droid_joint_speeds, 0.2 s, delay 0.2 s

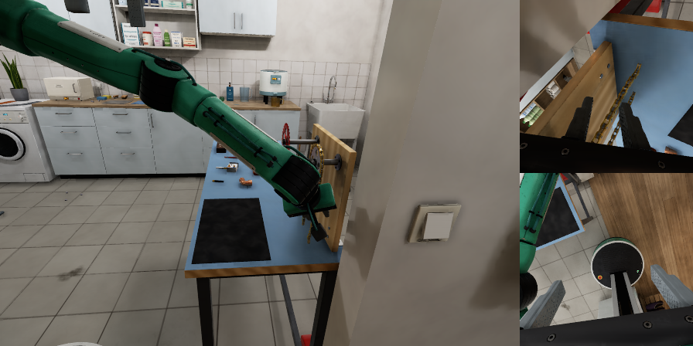R joints 103 14 -78 97 -75 103 -93, 500 33 1403, 0 0 -100, 0 -100 0, 110. L joints 70 5 -101 32 43 -73 -42, 831 244 995, 35 60 -72, -92 10 -37, 34. Torso joints 873. Camera 724 -326 1350, -7 91 -40, 100 9 3

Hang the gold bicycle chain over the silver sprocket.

[-0.01, 0.00, -0.01, 0.01, -0.01, -0.01, 0.00, 0.00, 0.25, 0.35, -0.08, 1.13, 0.08, -0.60, 0.44, 0.69, 0.006]
